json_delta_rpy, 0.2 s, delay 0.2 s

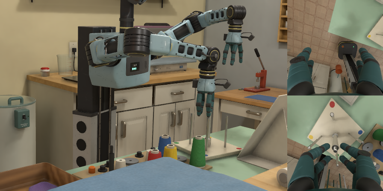R 480 -100 152, -1 0 -100, 22 -98 0, 24, tips 18 -20 131, 19 20 131, -19 19 131, -19 -19 131. L 449 300 315, 0 0 -100, 0 -100 0, 112, tips 19 66 131, 19 -66 131, -19 -66 131, -19 66 131. Base. Camera 1075 -1655 524, -48 86 -19, 87 49 3

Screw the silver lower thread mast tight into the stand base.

{"right": {"position": {"x": 7.1, "y": -3.8, "z": 0.6}, "rotation": {"roll": 0.0, "pitch": 0.0, "yaw": 25.0}}}
